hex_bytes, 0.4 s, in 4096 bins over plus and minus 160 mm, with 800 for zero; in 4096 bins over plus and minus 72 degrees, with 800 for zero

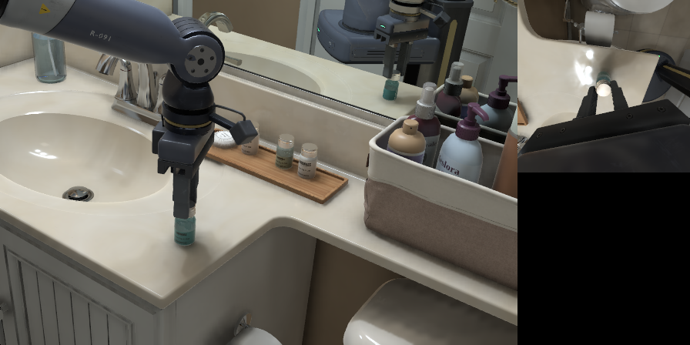R -67 513 793, -1 100 -1, -20 -1 -98, 27. Camera 578, 4 50 87, 100 -7 0

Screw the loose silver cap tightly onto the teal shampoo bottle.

7FF808809809807801FEB
